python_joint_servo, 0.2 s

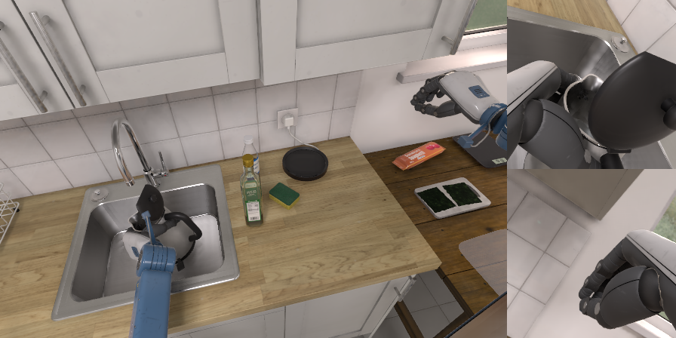R joints -46 64 32 130 -16 -34 86, 635 -557 308, 73 -10 -68, 66 -14 73, 0, tips 21 58 176, 30 74 178, 6 72 177, -18 74 173, -39 77 155. L joints 15 24 -23 90 -5 -47 125, 863 269 4, 70 -51 -50, -42 -86 29, 119, tips 15 1 178, 29 -136 179, 5 -141 178, -18 -142 172, -40 -137 151. Torso joints 546. Camera 178 194 805, 66 -28 -70, -46 -89 -7
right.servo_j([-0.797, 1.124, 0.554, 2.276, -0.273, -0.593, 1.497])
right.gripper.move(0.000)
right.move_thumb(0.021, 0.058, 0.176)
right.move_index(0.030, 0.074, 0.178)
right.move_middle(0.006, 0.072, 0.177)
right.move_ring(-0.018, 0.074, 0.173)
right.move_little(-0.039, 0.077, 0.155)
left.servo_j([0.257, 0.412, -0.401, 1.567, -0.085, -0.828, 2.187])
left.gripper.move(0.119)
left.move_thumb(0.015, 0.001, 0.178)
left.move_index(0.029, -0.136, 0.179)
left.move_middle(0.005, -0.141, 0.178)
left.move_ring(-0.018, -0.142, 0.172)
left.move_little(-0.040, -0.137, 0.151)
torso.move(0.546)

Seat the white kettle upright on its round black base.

right.servo_j([-0.800, 1.123, 0.558, 2.277, -0.270, -0.592, 1.495])
right.move_thumb(0.021, 0.059, 0.175)
right.move_index(0.029, 0.071, 0.177)
right.move_ring(-0.018, 0.075, 0.173)
right.move_little(-0.039, 0.078, 0.155)
left.servo_j([0.278, 0.443, -0.399, 1.586, 0.089, -0.881, 2.156])
left.gripper.move(0.104)
left.move_thumb(0.022, -0.035, 0.180)
left.move_index(0.029, -0.118, 0.181)
left.move_middle(0.006, -0.129, 0.179)
left.move_ring(-0.017, -0.133, 0.173)
left.move_little(-0.039, -0.138, 0.151)
